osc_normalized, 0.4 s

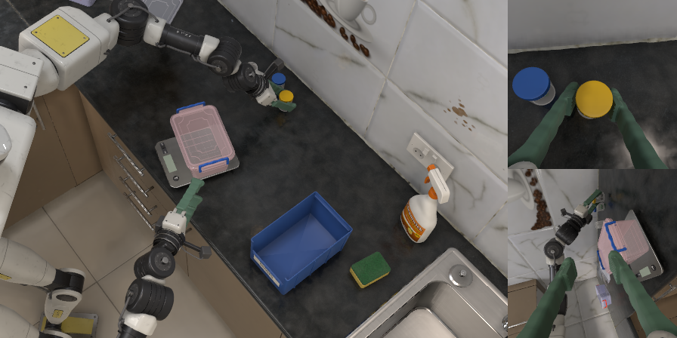R 519 200 208, 24 94 -24, -6 -23 -97, 48. L 738 645 46, 59 31 -74, 47 -88 0, 39. Camera 662 -552 1646, 0 50 -86, 99 10 6

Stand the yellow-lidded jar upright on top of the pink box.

[0.000, 0.000, 0.000, 0.000, 0.000, 0.000, 0.22, 0.000, 0.000, 0.267, 0.000, 0.000, 0.000, 0.41]
